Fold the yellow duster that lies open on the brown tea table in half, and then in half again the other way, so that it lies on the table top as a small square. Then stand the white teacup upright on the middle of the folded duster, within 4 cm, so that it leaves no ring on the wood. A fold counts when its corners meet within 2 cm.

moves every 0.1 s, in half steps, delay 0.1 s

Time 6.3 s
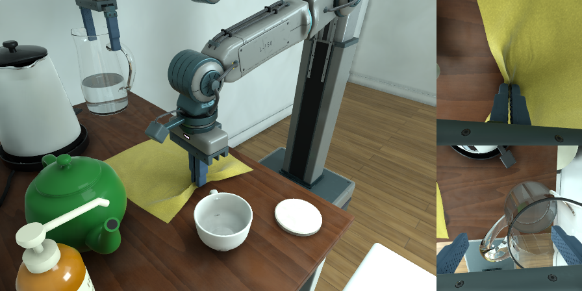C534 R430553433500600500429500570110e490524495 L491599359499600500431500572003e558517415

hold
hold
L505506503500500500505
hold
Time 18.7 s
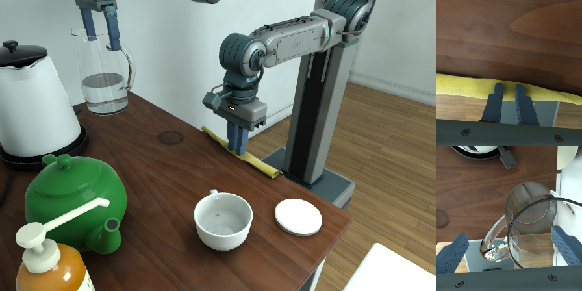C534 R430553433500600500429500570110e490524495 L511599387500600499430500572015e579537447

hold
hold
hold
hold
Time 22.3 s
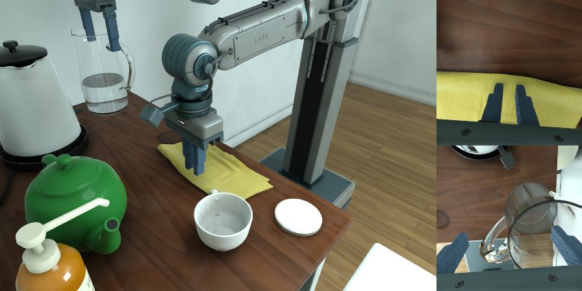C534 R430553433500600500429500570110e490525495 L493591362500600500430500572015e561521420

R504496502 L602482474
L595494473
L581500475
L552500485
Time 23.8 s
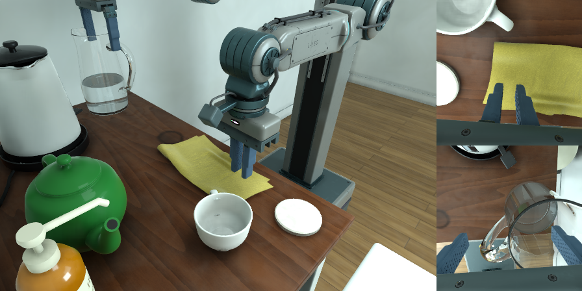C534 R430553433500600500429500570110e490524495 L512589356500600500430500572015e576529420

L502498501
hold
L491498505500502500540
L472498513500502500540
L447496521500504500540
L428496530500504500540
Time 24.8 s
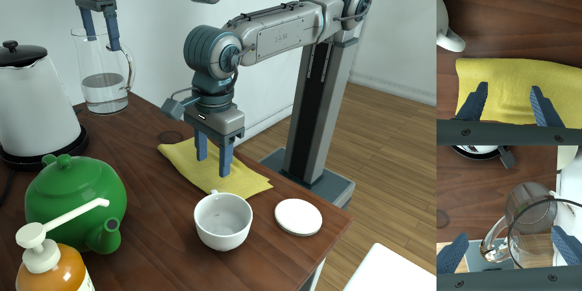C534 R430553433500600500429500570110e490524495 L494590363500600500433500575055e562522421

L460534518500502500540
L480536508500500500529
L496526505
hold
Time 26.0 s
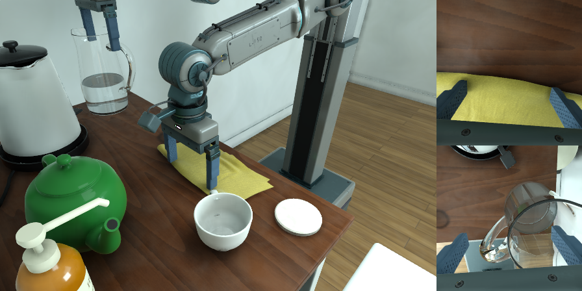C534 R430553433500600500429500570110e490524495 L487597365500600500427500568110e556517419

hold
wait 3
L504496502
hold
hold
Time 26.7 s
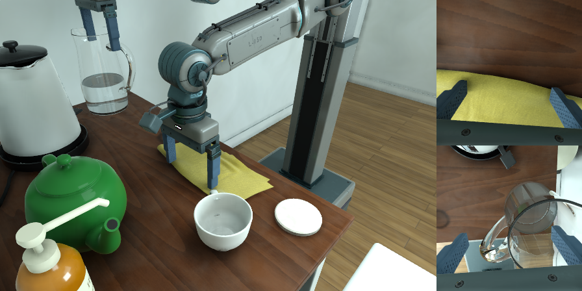C534 R430553433500600500429500570110e490524495 L487597365500600500425500566110e556517419

hold
L516472499500500500490
L535452497500500500490
L567452490500502500490
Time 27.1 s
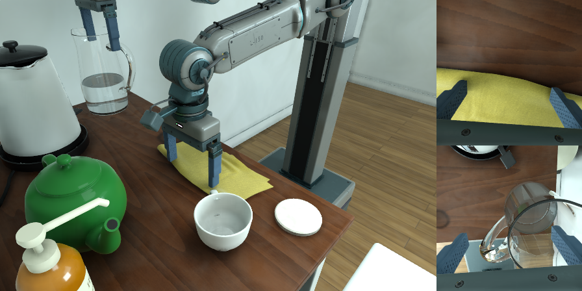C534 R430553433500600500429500570110e490524495 L488595365500600500425500566110e557518420

L596470484500504500460
L617486479500506500460
L622494477500506500460
L622496477500504500460
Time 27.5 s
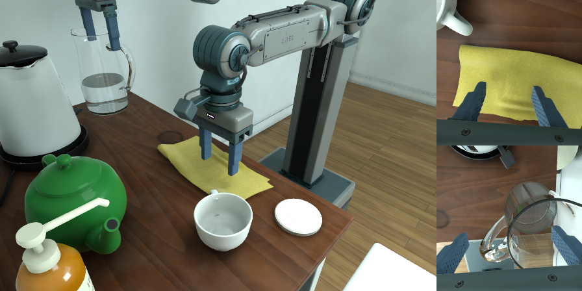C534 R430553433500600500429500570110e490524495 L504590362500600500427500568049e569527423

L617500479500504500460
L607516481
L589534485
L558548490501502498500
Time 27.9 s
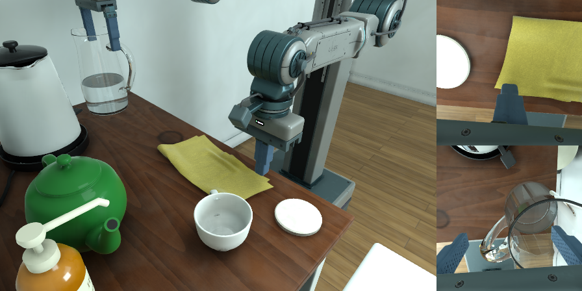C534 R430553433500600500429500570110e490524495 L526593358499600500429500570000e589535423

L529548496
L509532500
hold
L500502504
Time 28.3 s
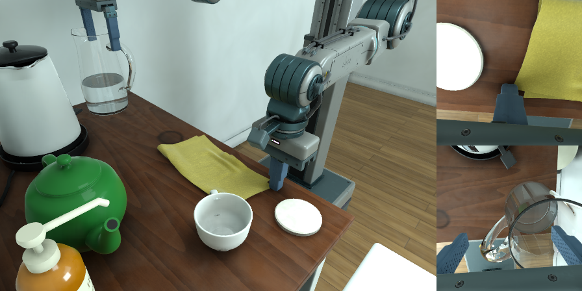C534 R430553433500600500429500570110e490524495 L529599357500600500429500570000e591535423

L503502508
L504502511
L506502516500500500500
L507502519
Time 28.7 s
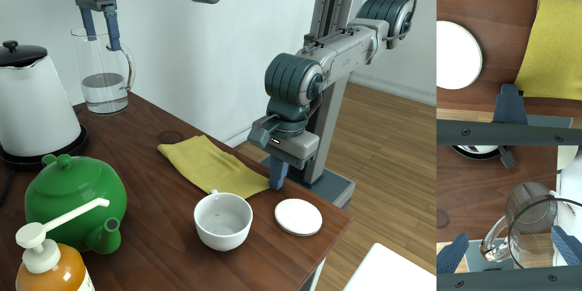C534 R430553433500600500429500570110e490524495 L529599358500600500429500570000e592536424

L507502523
L506502521
L506502521
L504502515
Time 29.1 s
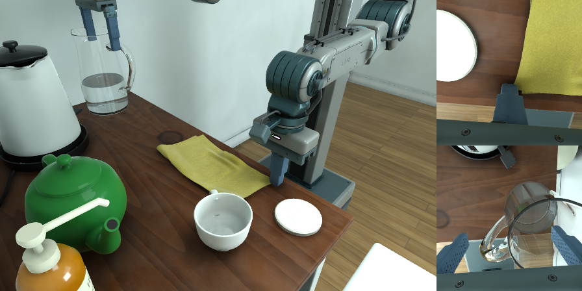C534 R430553433500600500429500570110e490524495 L530599361500600500429500570000e593537427

L503502512
hold
hold
hold
L494478513500500500516
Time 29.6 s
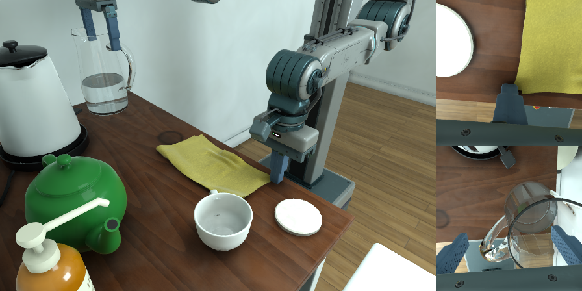C534 R430553433500600500429500570110e490524495 L530599362500600500429500570000e593537428

L483454521501498498500
L467442531505490498500
L458446542513480495500
L452462548521468493500
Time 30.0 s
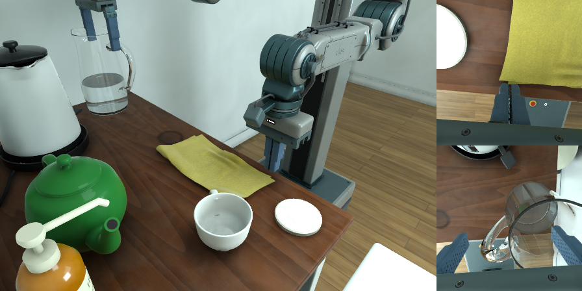C534 R430553433500600500429500570110e490524495 L526591367501600503426499567016e589537430

L448472553527460491500
L442478556530454488500
L435480562532454489500
L430482566532452489500
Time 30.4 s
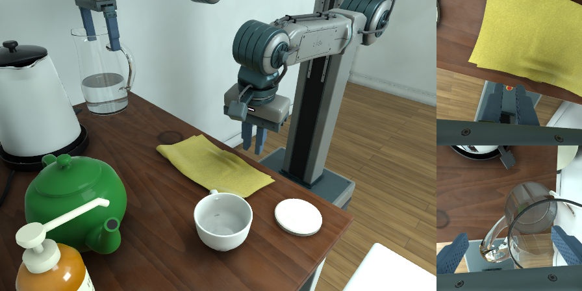C534 R430553433500600500429500570110e490524495 L517588375504598518412495548016e582534429

L430488571531452491500
L427498578531454491500
L423510585529456490500
L422522589529458492500
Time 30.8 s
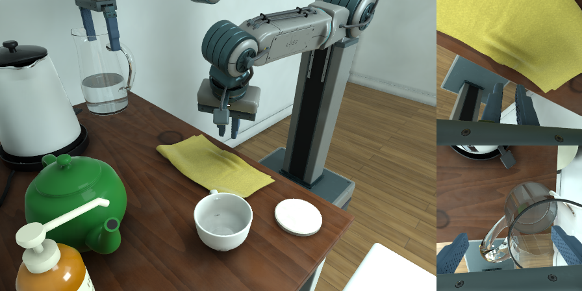C534 R430553433500600500429500570110e490524495 L505587387502593537402494520016e572530428

L424528588527458491500
L435526575523464493500
L449522560519470493500
L469512536512482497500
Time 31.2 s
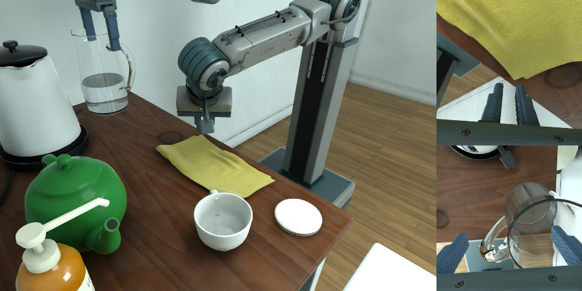C534 R430553433500600500429500570110e490524495 L492592402497586551400499496016e564526429

hold
hold
hold
hold
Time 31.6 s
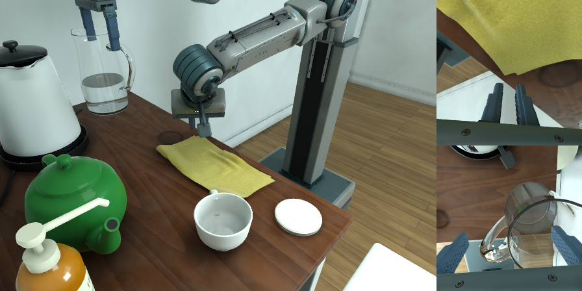C534 R430553433500600500429500570110e490524495 L489593405495584554400500490016e562525429

L502504501500498500500
L502510501500496500500
L500518500500494500500
L501522498499494502500
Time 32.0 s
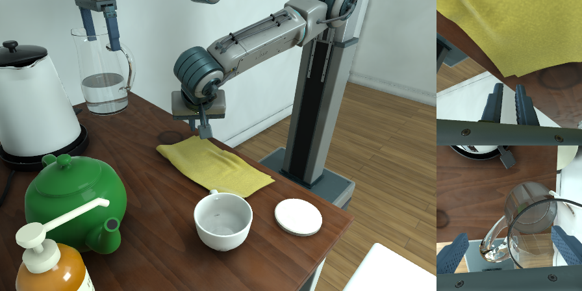C534 R430553433500600500429500570110e490524495 L489594405494584554401500489016e562525429

L501520498499494502500
L501514498
L502506501500496500500
hold
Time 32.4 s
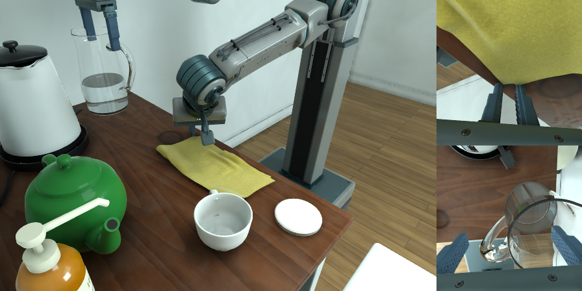C534 R430553433500600500429500570110e490524495 L488597404492584554401499486016e562524428

hold
hold
L502504501498500499495
L501504503
hold
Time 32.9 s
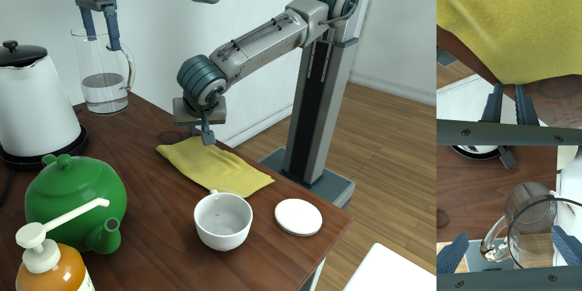C534 R430553433500600500429500570110e490524495 L488597404492584554401500485016e562524428

L498504504500498500500
L496504505
L495502506500496500497
L494502508
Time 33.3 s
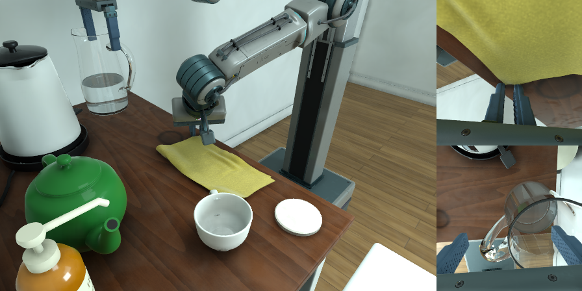C534 R430553433500600500429500570110e490524495 L488597405491584554401500484006e562524428

L496504509500496500497
L493504510500496500500
L491504509500494500507
L490504511500494500500
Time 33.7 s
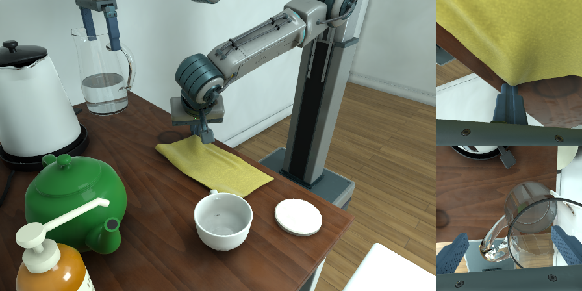C534 R430552433500600500429500570110e490524495 L486597405490584553402500481000e561524428

L488504512500494500500
L488504512
L490504511500496500500
L491504509500496500500
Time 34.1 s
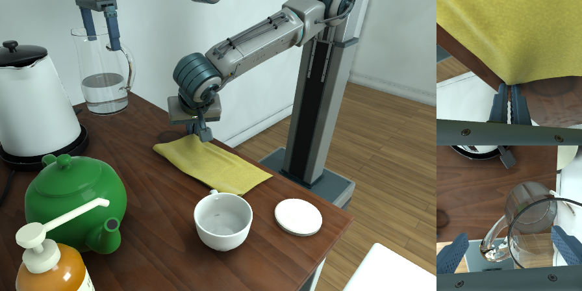C534 R430553433500600500429500570110e490524495 L484597407488584553402500479004e560524429

L493504510500496500500
L493504510500496500500
L496504509500496500500
L497504507
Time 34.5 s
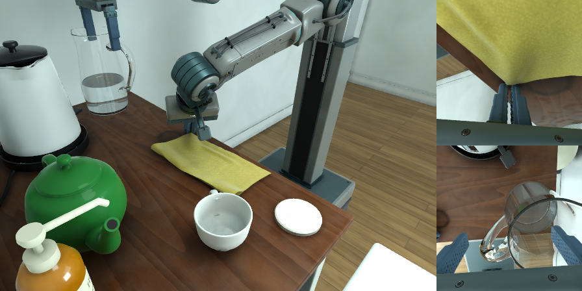C534 R430553433500600500429500570110e490524495 L483597408487584553403500476004e560524430

L497504505500498500500
hold
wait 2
L503492504
L503480504
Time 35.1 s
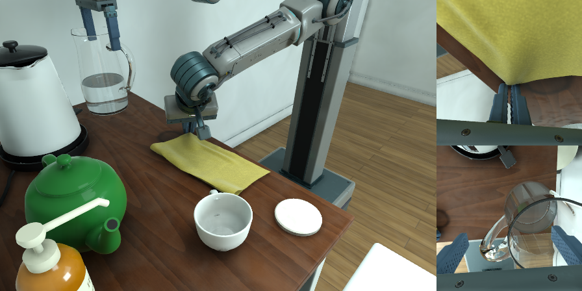C534 R430552433500600500429500570110e490524495 L482597408486584553403500475004e560524430

L503466504
L501460503
L503470504
hold
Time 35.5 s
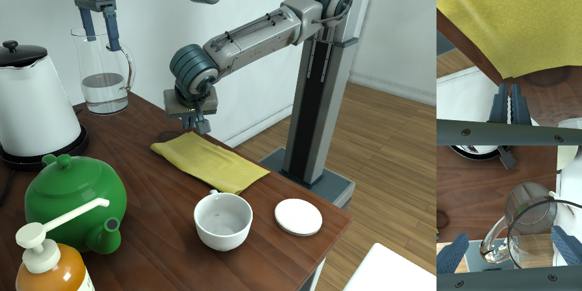C534 R429553433500600500429500570110e490524495 L482593408486584552403500475004e561525432

hold
hold
hold
hold
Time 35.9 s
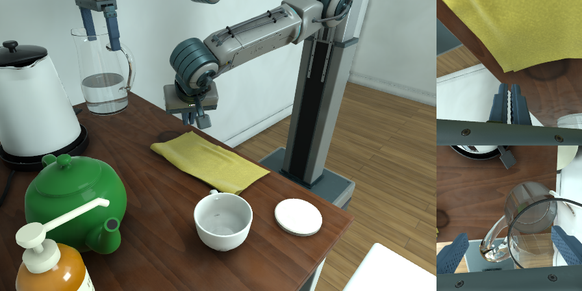C534 R430553433500600500429500570110e490524495 L482592408486584553403500475004e561525432

L519488478493512501532
L537480451485524504500
L555476422477538507500
L564476409474544507500
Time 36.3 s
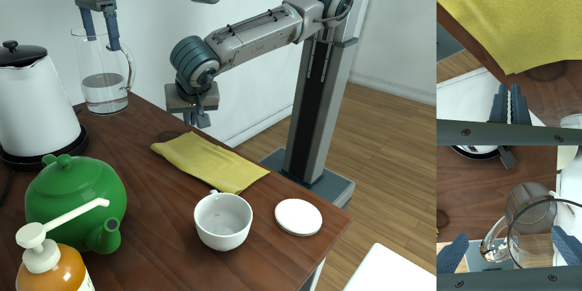C534 R430553433500600500429500570110e490524495 L485590403490587549401497483004e562526431

L568482406472548507500
L565486411471548506500
L555492422471548506500
L548496432468548507500
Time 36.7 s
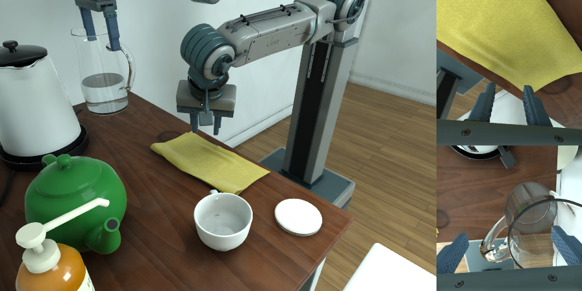C534 R430553433500600500429500570110e490524495 L496587387498593536401493513036e567527427

L543500439470548508500
L544504441470550508500
L544506437471550506500
L546506433469548505500
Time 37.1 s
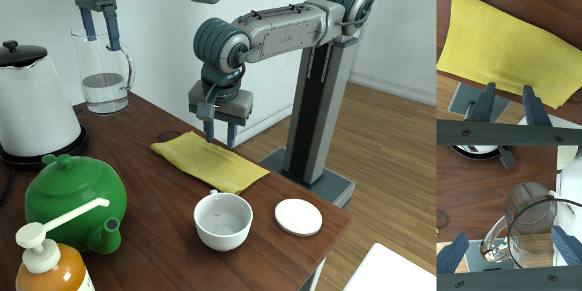C534 R430553433500600500429500570110e490524495 L503588377501598520408493539036e570529427

L544506437471544506500
L538504445475538506500
L525502466485524504500
L515500483
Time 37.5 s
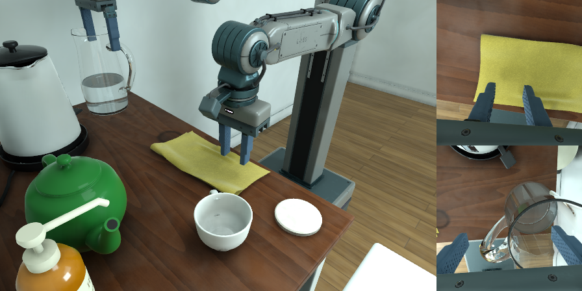C534 R430553433500600500429500570110e490524495 L510589366500600503422498563036e576532427

hold
hold
hold
hold
L499514502
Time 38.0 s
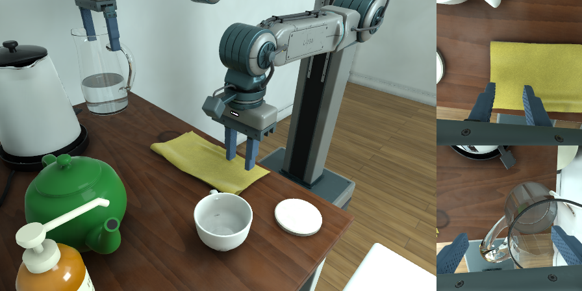C534 R430553433500600500429500570110e490524495 L512589364500600500425500567036e577532427

L500530500
L501542498
L501544498
L503536499
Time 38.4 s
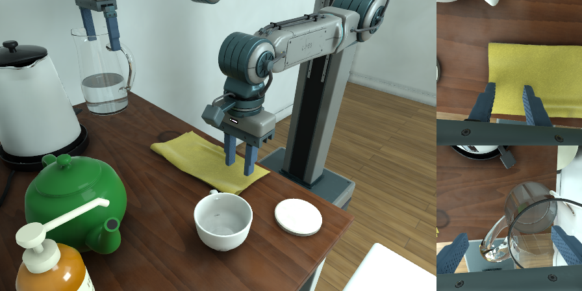C534 R430553433500600500429500570110e490524495 L511594363500600500425500567036e577532426

L502528501
L502514501
hold
L504508502500498500500
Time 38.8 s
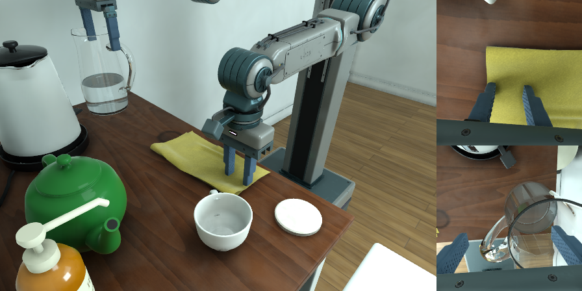C534 R430552433500600500429500570110e490524495 L511598363500600500425500567036e576531425

hold
hold
L504508502502500501495
hold
hold
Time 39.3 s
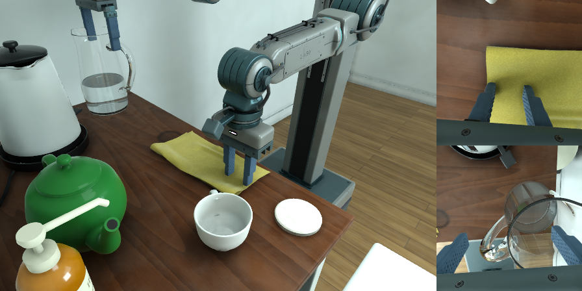C534 R430553433500600500429500570110e490524495 L511599363500600499425500566036e576531425

hold
L503508504502500501495
hold
L502508505502500501495
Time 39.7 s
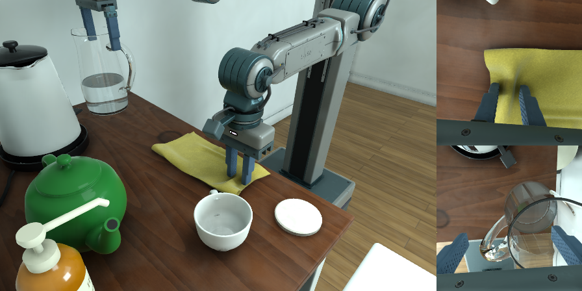C534 R430552433500600500429500570110e490524495 L512599363500600499425500566026e577531425

hold
L502508505500500500495
hold
L502508505502500501495
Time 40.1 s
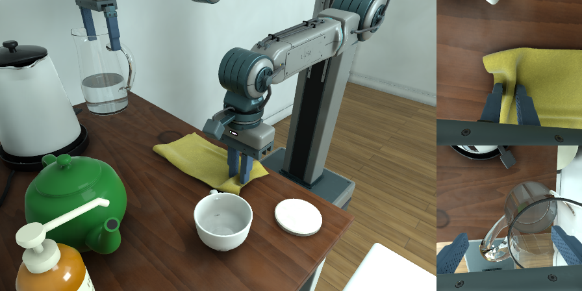C534 R430552433500600500429500570110e490524495 L511599363500600499425500566017e577531425

hold
L503508504502500501496
hold
L502508505502500501497
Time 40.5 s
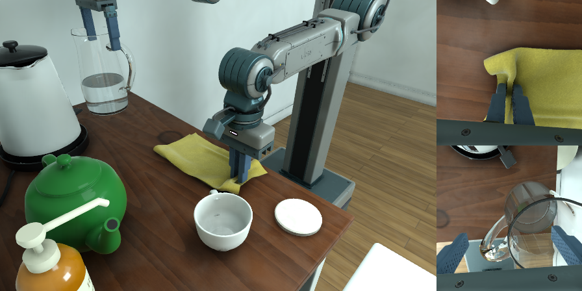C534 R430552433500600500429500570110e490524495 L512598363500600499425500566008e577531425

hold
hold
hold
L499492506501500498500
L496476509
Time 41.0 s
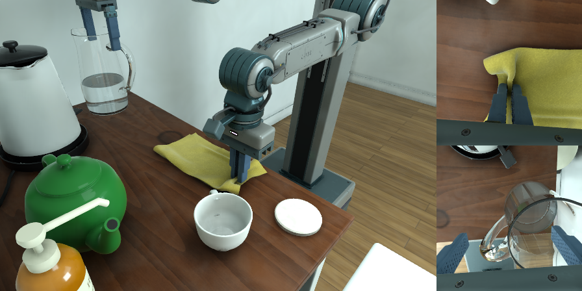C534 R430552433500600500429500570110e490524495 L511598363500600499425500566006e577531425

L486456515500500496500
L474442525499500493500
R503496504 L460442541499500488500
L449450551501500485500
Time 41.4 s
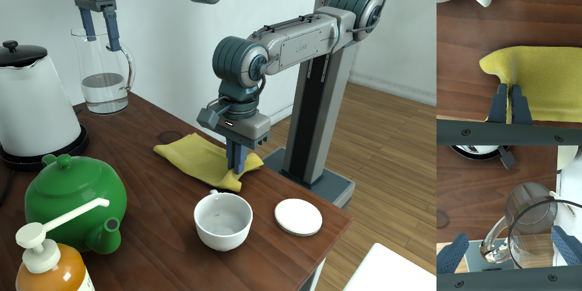C534 R430553433500600500429500570110e490524495 L508592366503600499425503566006e572531428

L439466557502500481500
L432480558506502478500
L431498560509502478500
L434510559510504478500
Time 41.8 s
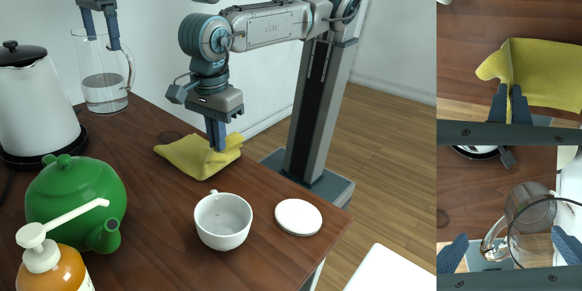C534 R430553433500600500429500570110e490524495 L499587374513599501426509566006e563526431

L443522553507502481500
L454532544504502487500
L472534531502502492500
L485532517500502496500
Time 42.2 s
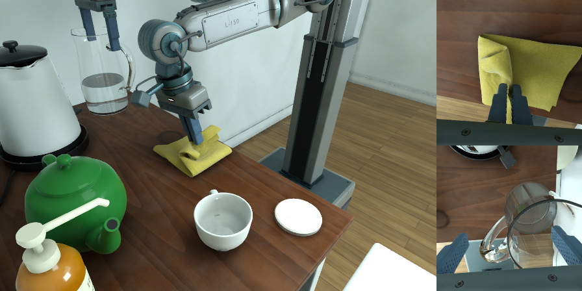C534 R430553433500600500429500570110e490524495 L488591384526597505429516568006e547513427

L496520509
hold
hold
hold
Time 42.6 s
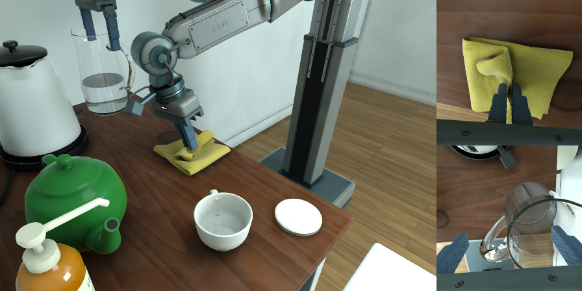C534 R430553433500600500429500570110e490525495 L486595385527596505429517569006e545510426

hold
hold
L506482496502500501500
L513464491505500504500
L522446482505500509500
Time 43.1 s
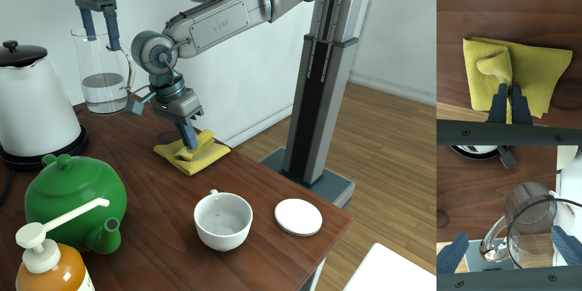C534 R430553433500600500429500570110e490524495 L486594385527596505429516569006e545511426

L535438477504498511500
L547438463499498515500
L558450453498498519500
L565470445495500520500
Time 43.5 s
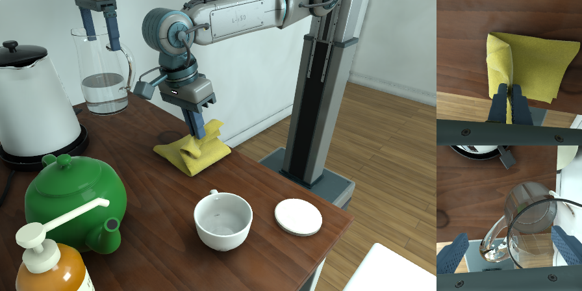C534 R430553433500600500429500570110e490524495 L493583379517598506428508568006e556521430

L567492439494500522500
L567516439492500521500
L565532440492498521500
L562546446493500514500
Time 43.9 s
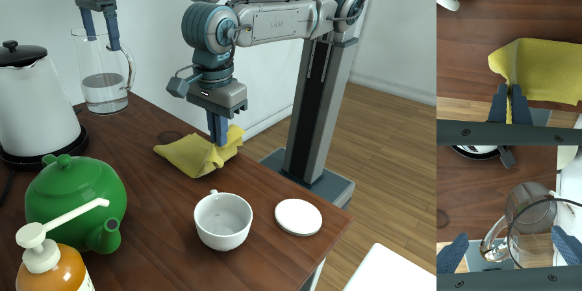C534 R430553433500600500429500570110e490524495 L504584368505600503427502568006e569529428

L557552450495500511500
L549556459
L538554467
L523548480
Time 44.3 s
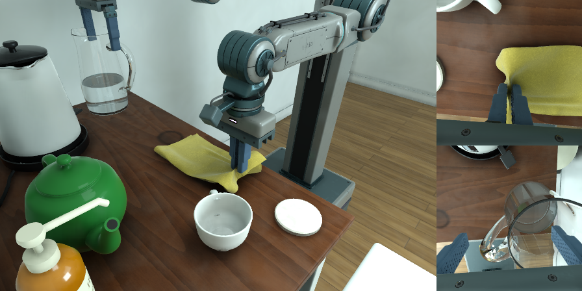C534 R430553433500600500429500570110e490524495 L513594360500600501427500568006e577531423

L514536489
L505520498
L502508501497500501500
L504506502
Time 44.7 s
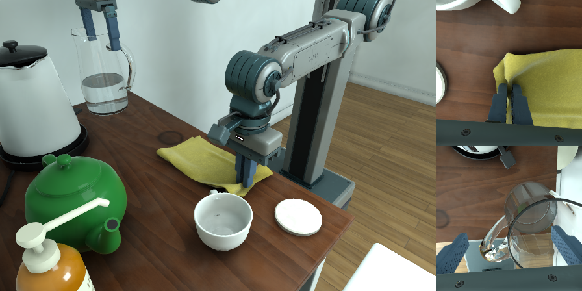C534 R430552433500600500429500570110e490524495 L514598359500600500427500568006e578531422

hold
hold
L504502502496500494500
L504496502492500489500
L504490500485500484500
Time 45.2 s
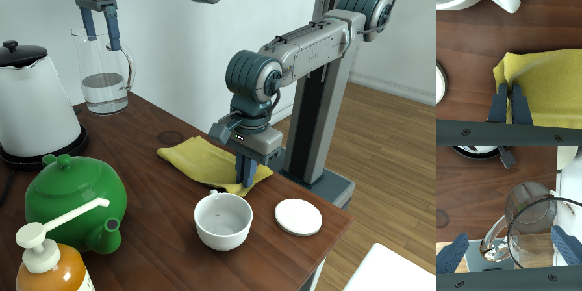C534 R430553433500600500429500570110e490524495 L514598359501600498427502568006e578531423

L504482500481500480500
L503474499478498476500
L502468501475498473500
L502468501475500473500
